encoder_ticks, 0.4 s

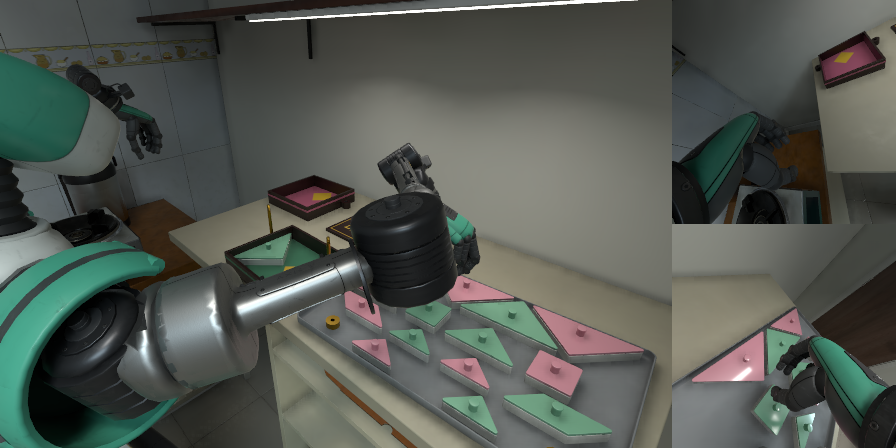R joints 122 48 -113 81 71 -100 112, 597 -385 109, 0 0 -100, 10 -100 0, 25, tips 15 27 125, 23 66 126, 7 66 125, -10 40 66, -22 39 60. L joints 78 72 -30 99 69 -94 25, 533 425 245, 1 -1 -100, -99 -16 -1, 36, tips 15 -22 125, 21 -72 126, 4 -73 125, -12 -73 122, -27 -75 109. Torso joints 187. Base. Camera -50 -548 529, 75 49 -46, 53 -85 -3
3436,2591,761,2965,2856,910,3325,25,15,27,125,23,66,126,7,66,125,-10,40,66,-22,39,60,2930,2866,1705,3170,2836,978,2331,36,15,-22,125,21,-72,126,4,-73,125,-12,-73,122,-27,-75,109,187,0,0,2048

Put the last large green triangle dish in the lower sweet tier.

3369,2613,760,2776,2827,969,3265,24,15,27,125,23,66,126,7,66,125,-10,40,65,-21,39,60,2930,2866,1705,3170,2836,978,2331,36,15,-22,124,21,-72,126,4,-73,125,-12,-73,122,-27,-75,109,186,0,0,2048
